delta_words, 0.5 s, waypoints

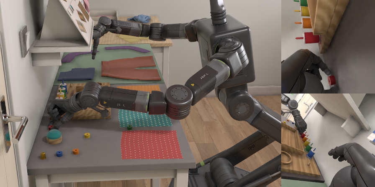R -255 569 1926, -22 82 -53, -32 -57 -76, 96, tips 15 -12 123, 21 106 124, 4 106 125, -13 107 122, -28 104 102. L -328 686 1358, -65 71 -28, 39 0 -92, 16, tips 15 -26 124, 15 -69 125, 6 -43 72, -9 -40 65, -21 -39 58. Base. Camera 1478, 0 38 93, 100 0 0

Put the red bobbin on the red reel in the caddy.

R right 0t500500500 L down 1 tipaway 0 close 16t502488498i502512499m500500494r500500495l501500496 B500500500
